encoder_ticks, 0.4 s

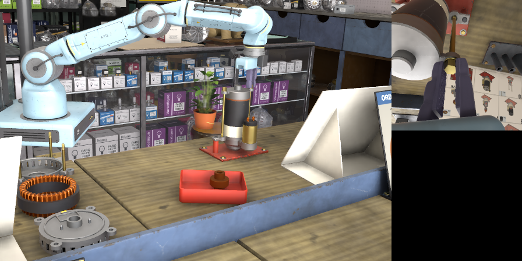R joints 1 62 -12 34 -22 103 -5, 758 -56 223, 0 -1 -100, 57 82 -1, 13. Torso joints 583. Base. Camera 615 -1600 527, -2 96 -29, 100 3 3
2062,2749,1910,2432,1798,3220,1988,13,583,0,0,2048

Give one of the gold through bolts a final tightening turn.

2062,2750,1911,2432,1798,3221,1989,26,583,0,0,2048
